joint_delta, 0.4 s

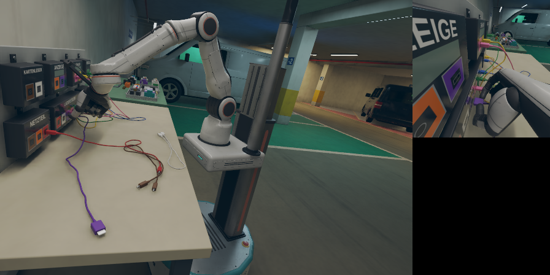R joints -6 23 106 -77 71 142, 667 -124 907, 47 -20 -86, -37 -93 1, 5, tips 25 49 154, 27 85 156, 9 64 89, -15 62 79, -31 60 72. Torso joints 448. Base. Camera 652 869 1210, -50 -81 -31, -86 47 18

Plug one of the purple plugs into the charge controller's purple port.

R503510484503498491495t504531482i504470481m500500500r500500500l501499500 B500500500
